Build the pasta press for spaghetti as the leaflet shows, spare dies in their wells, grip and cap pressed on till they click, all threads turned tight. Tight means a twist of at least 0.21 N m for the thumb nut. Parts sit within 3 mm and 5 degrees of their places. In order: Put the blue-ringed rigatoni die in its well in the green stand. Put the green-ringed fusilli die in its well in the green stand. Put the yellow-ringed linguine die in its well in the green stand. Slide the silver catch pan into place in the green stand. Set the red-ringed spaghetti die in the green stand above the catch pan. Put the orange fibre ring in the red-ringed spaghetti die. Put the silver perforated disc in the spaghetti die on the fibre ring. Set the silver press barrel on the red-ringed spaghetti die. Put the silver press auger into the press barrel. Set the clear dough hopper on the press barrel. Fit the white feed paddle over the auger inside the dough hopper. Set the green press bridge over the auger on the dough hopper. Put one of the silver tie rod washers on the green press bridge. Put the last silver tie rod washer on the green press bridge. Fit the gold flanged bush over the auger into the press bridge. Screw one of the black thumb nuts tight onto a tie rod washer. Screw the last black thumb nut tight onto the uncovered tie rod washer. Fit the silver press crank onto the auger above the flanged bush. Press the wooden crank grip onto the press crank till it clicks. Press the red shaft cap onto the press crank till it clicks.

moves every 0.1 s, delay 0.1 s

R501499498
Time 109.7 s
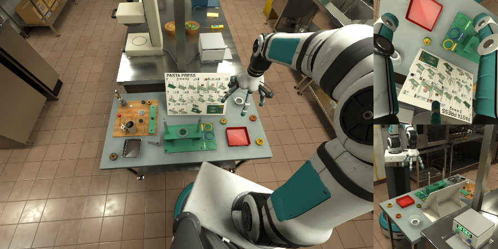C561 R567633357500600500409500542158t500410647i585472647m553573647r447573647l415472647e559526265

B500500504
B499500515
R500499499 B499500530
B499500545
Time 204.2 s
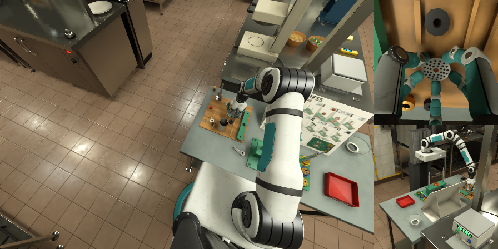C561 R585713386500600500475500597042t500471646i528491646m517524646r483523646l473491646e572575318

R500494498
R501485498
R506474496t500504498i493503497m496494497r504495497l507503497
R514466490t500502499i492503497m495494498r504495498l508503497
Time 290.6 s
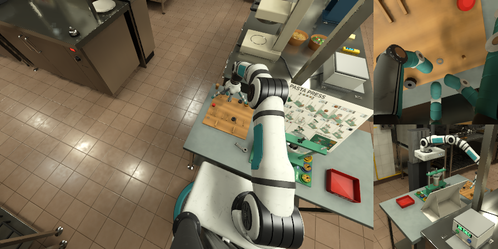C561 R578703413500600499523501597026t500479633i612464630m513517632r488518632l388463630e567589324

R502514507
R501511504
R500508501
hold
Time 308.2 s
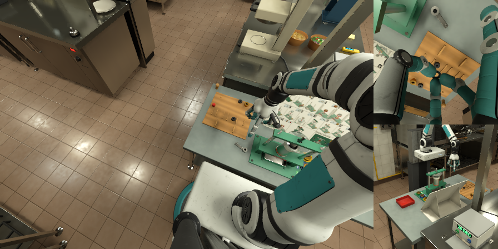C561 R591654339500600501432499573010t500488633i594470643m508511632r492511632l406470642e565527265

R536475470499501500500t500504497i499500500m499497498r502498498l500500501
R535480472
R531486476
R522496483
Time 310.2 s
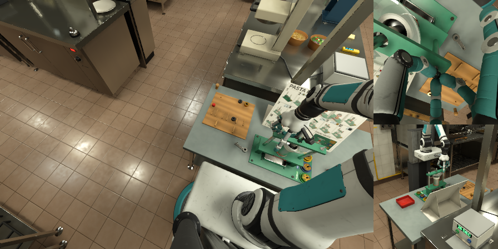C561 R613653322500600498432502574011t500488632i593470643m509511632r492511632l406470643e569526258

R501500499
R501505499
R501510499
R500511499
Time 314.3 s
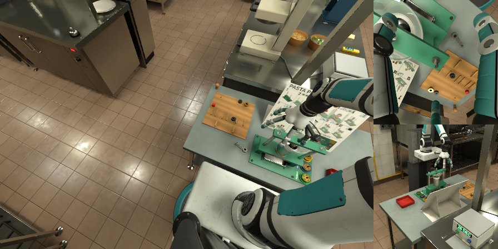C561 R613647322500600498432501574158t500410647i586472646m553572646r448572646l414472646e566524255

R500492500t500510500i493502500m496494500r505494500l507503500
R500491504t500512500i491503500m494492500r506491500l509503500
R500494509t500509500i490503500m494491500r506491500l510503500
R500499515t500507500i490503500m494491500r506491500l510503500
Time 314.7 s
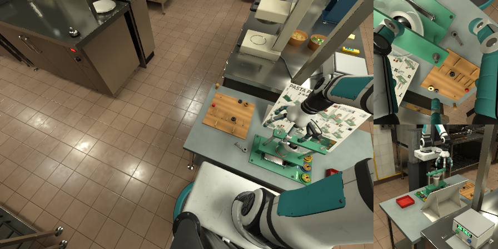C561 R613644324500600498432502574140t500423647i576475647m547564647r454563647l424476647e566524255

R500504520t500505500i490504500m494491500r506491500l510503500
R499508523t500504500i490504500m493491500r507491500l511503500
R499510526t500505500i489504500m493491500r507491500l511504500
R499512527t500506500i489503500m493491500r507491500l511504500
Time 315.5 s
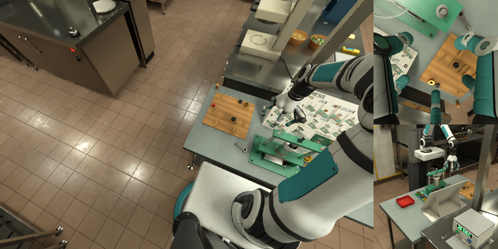C561 R612653346500600498432502573094t500439647i551483647m531542647r470542647l450484647e574531273

R499516525t500509500i489504500m493491500r507490500l512503500
R499516525t500509500i488504500m493491500r507490500l512503500
R500516524t500510500i488504500m493490500r507490500l512503500
R500516524t500511500i488504500m494491500r503496500l511504500
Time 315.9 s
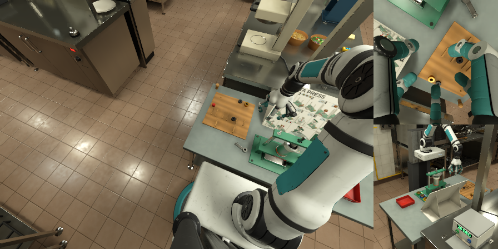C561 R612661357500600498432502573068t500450647i537488647m523531647r478530647l463488647e577537284

R499517524501499500500t500511500i495502500m497496500r503496500l505502500
R499517524t500511500i495501500m497497500r502497500l504502500
R499517523t500511500
R499517523501500500500t500506500
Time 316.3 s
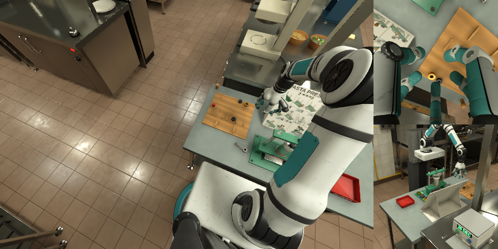C561 R612667366500600498431501573052t500462647i531490647m519526647r481526647l469490647e579543291

R499518523t500502499i498501499m499498499r502498499l502501499
R499518523t500502500i500501500m500499500r501499500l501500500
R500518523501500500500t500502500
R500518523
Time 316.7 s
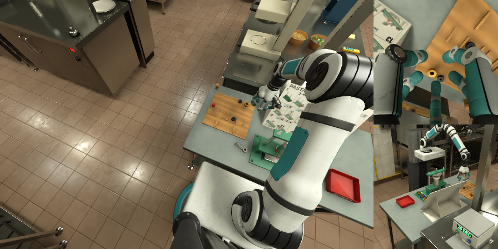C561 R612677378500600498431501573046t500468647i529491647m518525647r482525647l471491647e581554302

R499519522501499500500
R499519522
R499519522l499500500
R500520521501500500500
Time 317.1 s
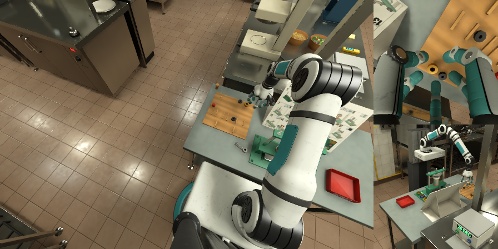C561 R611684387500600499431501572046t500469647i530491647m518525647r482525647l471491647e582562308

R500520521
R499520521
R499521520
R499520517
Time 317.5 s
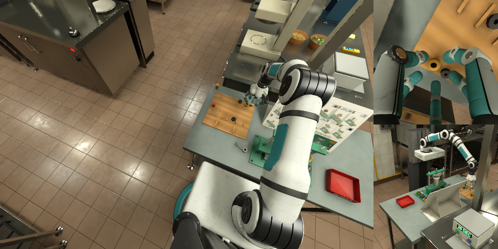C561 R611693397500600499431501572046t500469647i530491647m518525647r482525647l470491647e583574315

R500518514
R500516511
R500514508501499500500
R500512505
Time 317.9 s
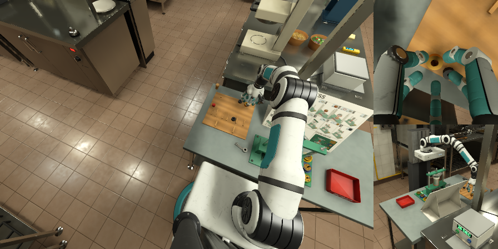C561 R611702403500600499430501572046t500469647i530491647m518525647r482525647l470491647e583587320

R500509502501500500500
R501506501
hold
hold
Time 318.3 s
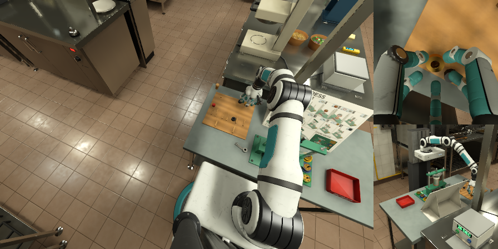C561 R611705404500600500430500572046t500469647i530491647m518525647r482525647l470491647e583591321

hold
hold
R500504498
R501509498
R501510498
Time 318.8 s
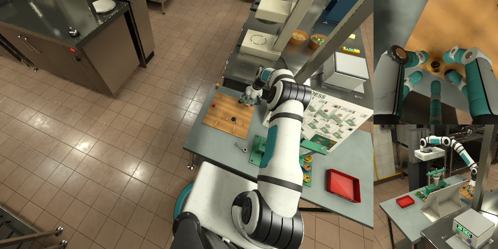C561 R611706404500600500430500572046t500469647i530491647m518525647r482525647l470491647e583591321

R501507498
R501503499
R501500499
hold
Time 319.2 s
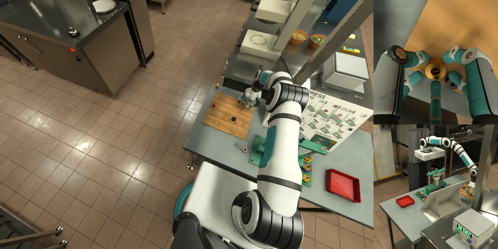C561 R611710404500600500430500572046t500469647i530491647m518525647r482525647l470491647e584593321

hold
Rt500502500i497500500m499498500r501498500l502500500
R500499499t500506500i494501500m497496500r503495500l505501500
Rm497496500
Rt500506500i494502500m496495500r504495500l505502500
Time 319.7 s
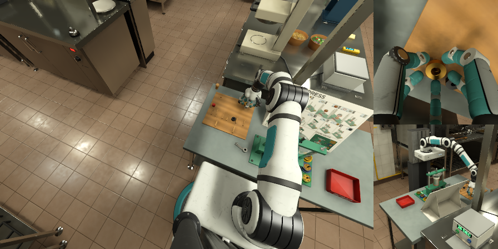C561 R611710404500600500430500572038t500473647i525492647m516522647r484521647l474491647e584593321

Rt500506500i494502500m496495500r504495500l505502500
Rt500505500i494502500m496495500r504495500l505502500
Rt500501499i499501499m496495499r501499499l506502499
Rt500503499i496501498m498497498r502497498l503501499
Rt500506497i492503496m495493496r505493496l507502497
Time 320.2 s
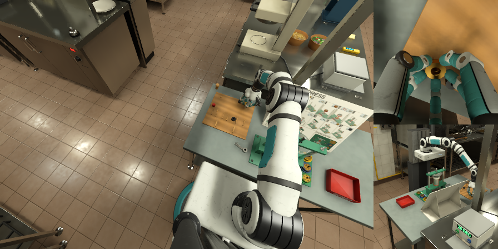C561 R611710404500600500430500572030t500477647i522492647m513518647r486518647l478493647e584593321

Rt500510496i487504494m493490494r508489494l511504494
R500497499t500511495i485505493m492488493r509488493l513504493
R500489498i486505493
R501479497
R503470490500502500500
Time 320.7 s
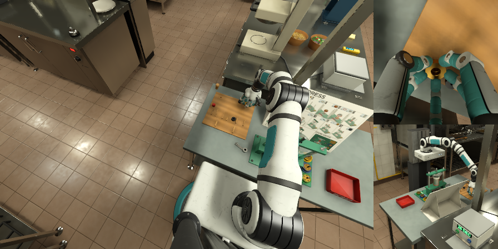C561 R611707404500600500430500572028t500478647i521493647m513518647r487518647l479493647e583590320

R505464481500503500500
R508460473500504500500
R509460467500506500500
R510462464500507500500
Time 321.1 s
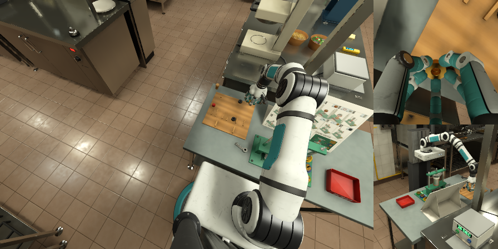C561 R613694397500600500433500574028t500478647i521493647m513518647r487518647l479493647e584576316

R510463462499507501500
R510464461499506501500
R510465461499507500500
R511465460499507500500
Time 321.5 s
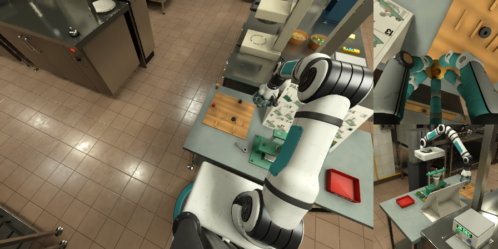C561 R617677380500600501442499581028t500478647i521493647m513518647r487518647l479493647e584554301

R511466460499507500500
R512467459500507500500
R512468459500507500500
R511468458499507501500
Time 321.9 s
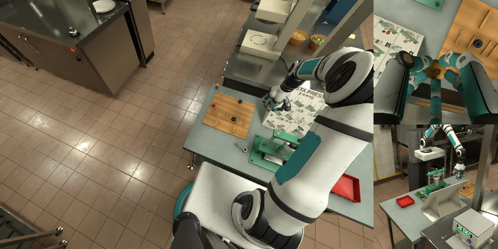C561 R621664365500600501450500586028t500478647i521493647m513518647r487518647l479493647e582543290

R511469458499508501500
R512469458499508500500
R512470457499507500500
R511471457499507500500
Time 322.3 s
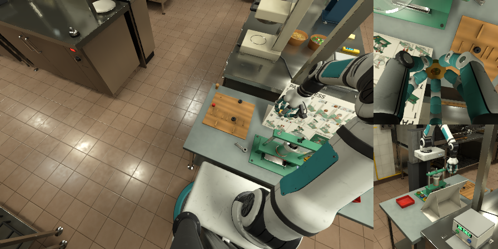C561 R625651347500600501460499592028t500478647i521493647m513518647r487518647l479493647e579533275

R511472456499508500500
R512474456499508500500
R513476455499508500500i487506494m492488493l512504494
R512481458500507500500
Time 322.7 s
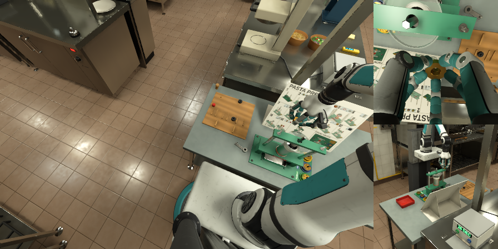C561 R630640329500600500470500596028t500478647i521493647m513518647r487518647l479493647e573527260

R510488463500506500500
R507498474499505500500
R504505485
R502505493499501500500
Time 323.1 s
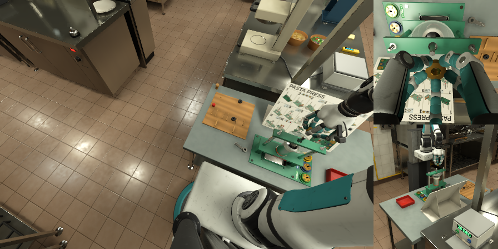C561 R634635314500600500479499598028t500478647i521493647m513518647r487518647l479493647e569524252

R501502496
R500500498
hold
hold
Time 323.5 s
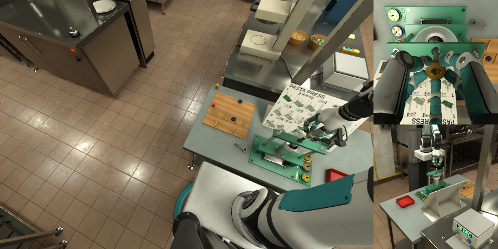C561 R634637312500600500480500598028t500478647i521493647m513518647r487518647l479493647e569524252

hold
R500506499500500501500
R501512500
R501512500500500501500
R501509499
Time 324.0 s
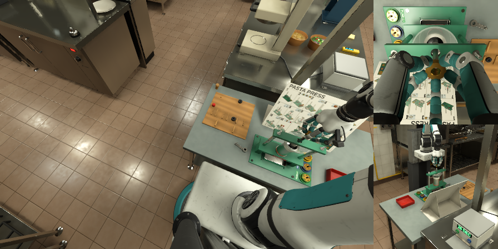C561 R634639312499600499480500598028t500478647i521493647m513518647r487518647l479493647e571525253

R500506498i487506493m493487493r507488494l511505494
R500505499
R500503499
hold
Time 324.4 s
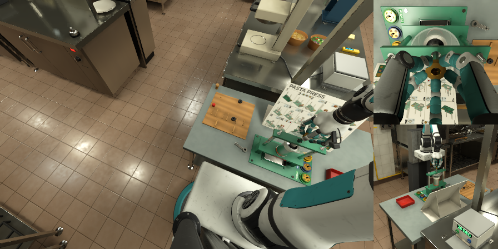C561 R635643312498600499480500598028t500478647i521493647m513518647r487518647l478494647e572525255

hold
hold
R500507499
R499514499
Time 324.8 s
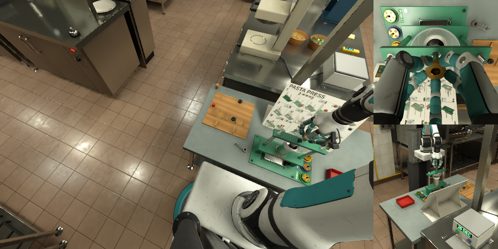C561 R635643312499600500480500598028t500478647i521493647m513518647r487518647l478494647e572525255

R499517499
R500514499
R500512499
R500509499
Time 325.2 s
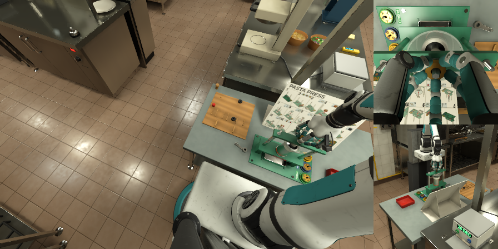C561 R634651312498600499480500598028t500478647i521493647m513518647r487518647l478494647e576527258

R499508499
R500507499
hold
R500500499
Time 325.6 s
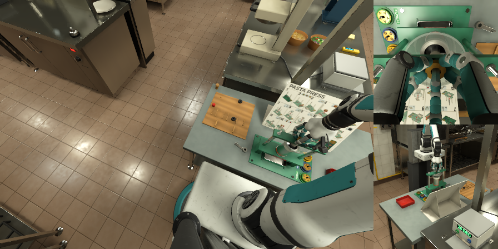C561 R634654312498600499480500598028t500478647i521493647m513518647r487518647l478494647e577527259

hold
Rr509489493l512504494
Rt500507497i490504495m494490495r507491495l509503496
Rt500502499i497501499m498497499r502497499l503501499
Rt500499500i501500500m500501500r499500500l499500500
hold
Rt500499500m501501500r499501500l499500500
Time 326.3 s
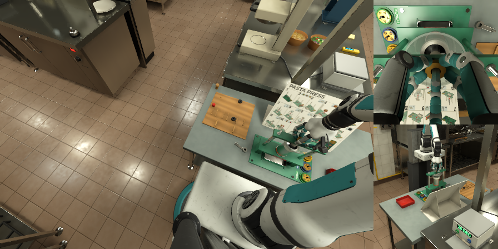C561 R634654312498600500480500598030t500477647i522493648m513519647r486519648l478493647e577527259

Ri501500500l499500500
Rt500497500i503499500m502502500r498502500l497499500
Rt500493499i507498499m505506499r496505499l493498499
Rt500492499i508498499m506507499r497505499l492497500
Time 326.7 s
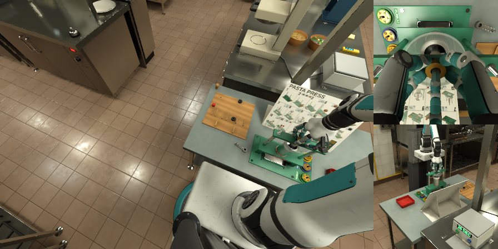C561 R634654312498600499480500598034t500475647i524492647m514520647r485520648l476493647e577527259

R500500499i505499499m504505499
R500498499t500499500i501499500m501501500l497499501
R500489499i499500500
R499479501
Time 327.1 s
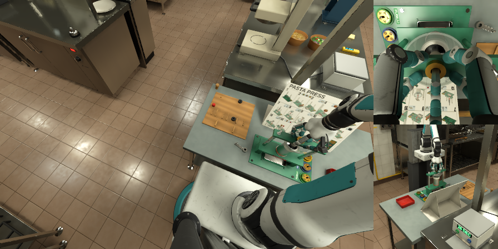C561 R634654312498600499480500598046t500469646i529491646m519525646r482524647l470490647e576527258

R496471509500498500500l502500500
R493470519500496500500
R489480532500494500500
R485492542500492500500
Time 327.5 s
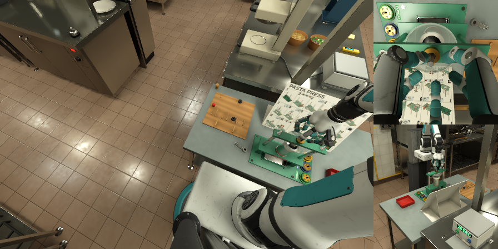C561 R633642318499600499476500597045t500470646i528491646m518525646r482525647l471490647e573526258

R483503547500490500500
R483510548501490500500
R484516546501491501500
R484518545501491500500
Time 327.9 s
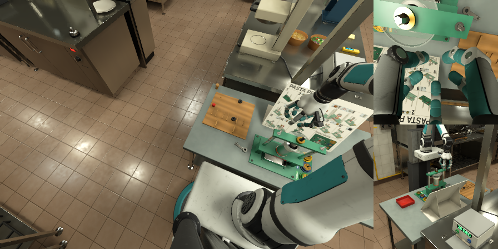C561 R626644338499600499463501593045t500470646i528491646m518525646r482525647l471490647e576530269

R485521544501491500500
R484522543501491500500
R485524542501492500500
R485525542502492500500
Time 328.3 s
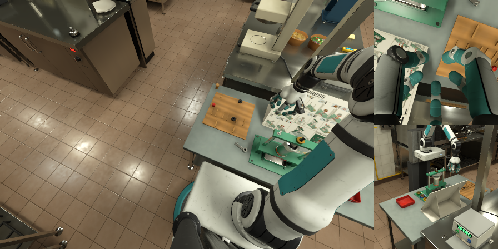C561 R619654358499600499451501587045t500470646i528491646m518525646r482525647l471490647e579538284

R486526541502492500500
R486527540501492500500
R486529539501492500500
R486530539501492500500
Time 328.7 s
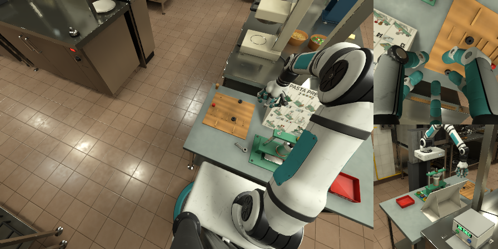C561 R613666376499600499441500581045t500470646i528491646m518525646r482525647l471490647e580550299

R487531538501492500500
R487532537501492500500
R488533536501493500500
R488534535501493500500
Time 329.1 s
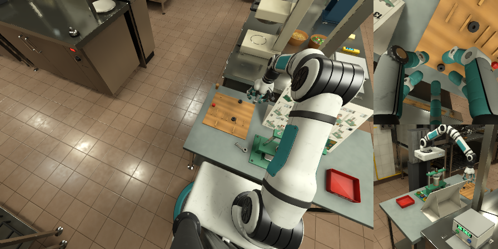C561 R607680393499600499432500573045t500470646i528491646m518525646r482525647l471490647e580567312

R489536533501493500500
R490538530501494500500
R492537525502495500500
R494534519502496500500
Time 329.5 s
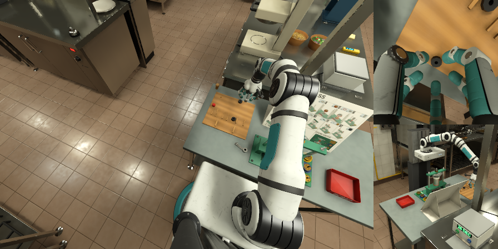C561 R603694406500600499426501567045t500470646i528491646m518525646r482525647l471490647e579582320

R497527511
R499520504501499500500
R500510501
hold
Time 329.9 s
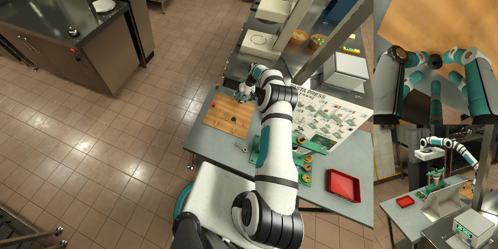C561 R601706412500600500423500564045t500470646i528491646m518525646r482525647l471490647e579597323

hold
hold
R501505498r500499500l501500500
R502511498t500503499i495502498m497496498r503495498l506502498
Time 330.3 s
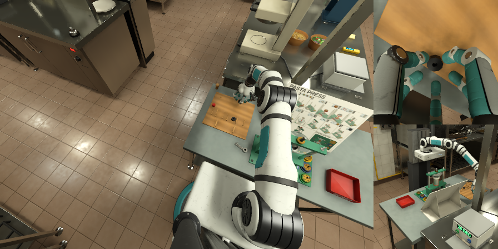C561 R601708412500600500423500564045t500470646i528491646m518525646r482525647l471490647e579598324

R502513498t500501500i499500500m500499500r501499500l502501500
R501509499t500501500i498501500m499499500r502498499l502501499
Rt500505498i494502498m496495498r504495497l506502497
R500500499t500499500i501500500m500501500r500500501l499500500
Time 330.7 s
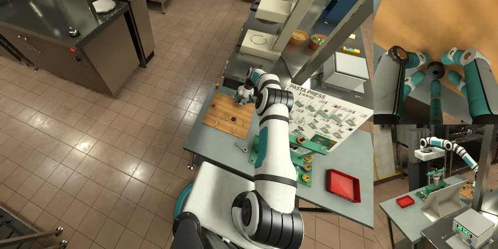C561 R602713412500600500423500564041t500471646i526491646m517523646r484522646l474492646e579602324

Rt500503499i496501499m497496499r503496499l504501499
Rt500498502i504499502m502502502r498503502l496499502
Rt500499501i501500501r500501501l498500501
Rt500502501i499500501m499499501r501499501l501500501
Rt500505500i496501500m497497500r502497500
Rm497496500r503496500l504501500
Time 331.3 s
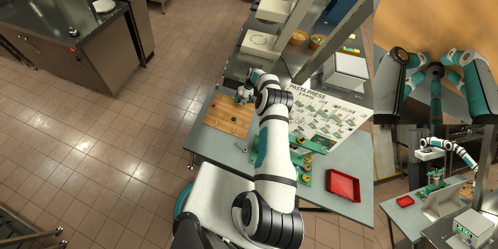C561 R602713412500600500423500564038t500472646i525492646m516522647r485521646l475492646e579602324

Rt500505500i496501500m497496500r503496500l504501500
Rt500505500i496501500m497496500r502496500l504501500
Ri496501500m497496500r503496500l504501500
Rt500499500i501500500m497496500r500499500l504502500
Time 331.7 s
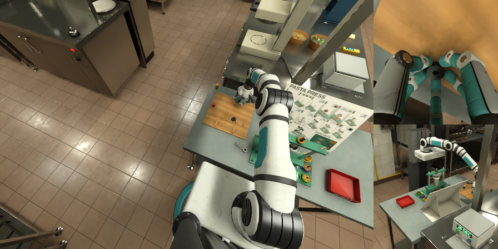C561 R602713412500600500423500564027t500478647i521493647m513518647r488517647l479493646e579602324

Rt500503499i497501499m498497498r502497498l503501499
R501499498t500508496i491503495m495492494r506492494l508503495
Rt500512494i485505492m492488492r509488492l513504492
Rt500512494i485505492m491487492r509487492l514505492
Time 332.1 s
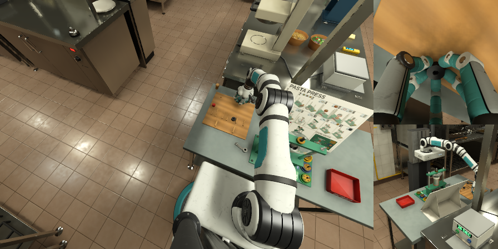C561 R602713412500600500423500564024t500479647i520493646m512516646r489516646l481494646e579602324

R500497499m491488492l513504493
R500489499
R501479497
R505470489500498500500
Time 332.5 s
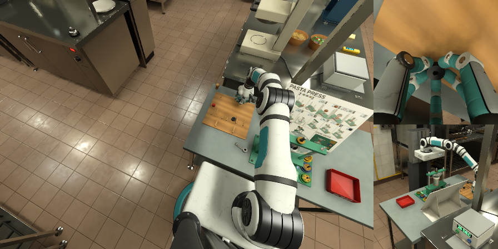C561 R602710412500600500423500564023t500480646i519494646m512516646r489516646l481494646e579600324

R510466480500495500500
R515464472500493500500
R517464467499492500500
R518465463499491500500
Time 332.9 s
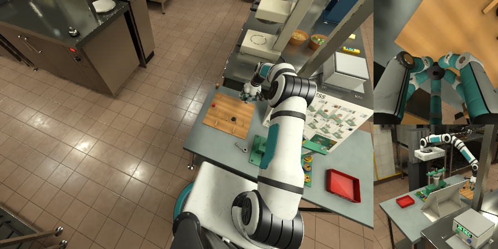C561 R607694401500600500417500556023t500480646i519494646m512516646r489516646l481494646e581578317

R519467462500490500500
R519468461500490500500
R520469461499490500500
R520470460499490500500
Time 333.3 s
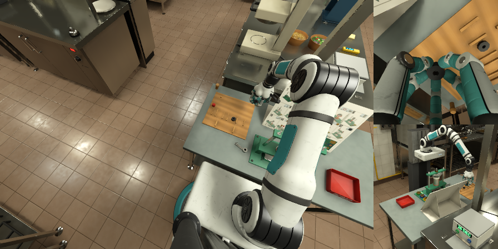C561 R614682387500600501411500545023t500480646i519494646m512516646r489516646l481494646e583564309

R520471460499490500500
R521471460499490500500
R521472460499490500500
R521473459499490500500
